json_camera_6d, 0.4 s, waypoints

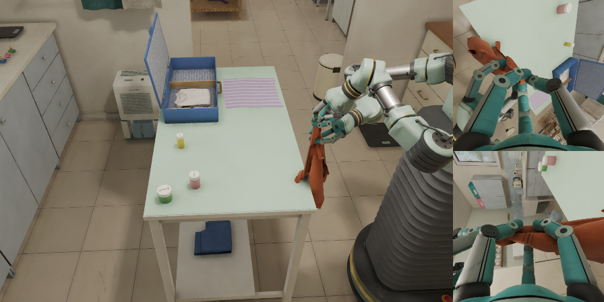R 308 -50 1267, -90 40 -19, 35 90 27, 20, tips 0 -19 147, 15 8 147, -15 9 147. L 297 -101 1213, -51 52 68, -85 -18 -50, 0, tips 0 0 145, 9 2 146, 1 -13 146. Base. Camera 1855, -1 -75 -66
{"right": {"position": [0.308, -0.050, 1.267], "rotation": [-0.280, -0.175, 0.944, 0.347, 0.899, 0.269], "gripper": 0.020, "thumb": [0.000, -0.019, 0.147], "index": [0.015, 0.008, 0.147], "middle": [-0.015, 0.009, 0.147]}, "left": {"position": [0.297, -0.101, 1.213], "rotation": [0.137, 0.834, -0.535, -0.846, -0.182, -0.501], "gripper": 0.000, "thumb": [0.000, 0.000, 0.145], "index": [0.009, 0.002, 0.146], "middle": [0.001, -0.013, 0.146]}, "base": [0.000, 0.000, 0.000]}

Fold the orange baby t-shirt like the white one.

{"right": {"position": [0.309, -0.050, 1.267], "rotation": [-0.280, -0.175, 0.944, 0.346, 0.899, 0.269], "gripper": 0.000, "thumb": [0.000, -0.011, 0.147], "index": [0.008, 0.005, 0.147], "middle": [-0.008, 0.005, 0.147]}, "left": {"position": [0.299, -0.105, 1.210], "rotation": [0.137, 0.834, -0.535, -0.846, -0.182, -0.501], "gripper": 0.048, "thumb": [0.000, -0.026, 0.124], "index": [-0.029, 0.017, 0.111], "middle": [0.030, 0.017, 0.110]}, "base": [0.000, 0.000, 0.000]}
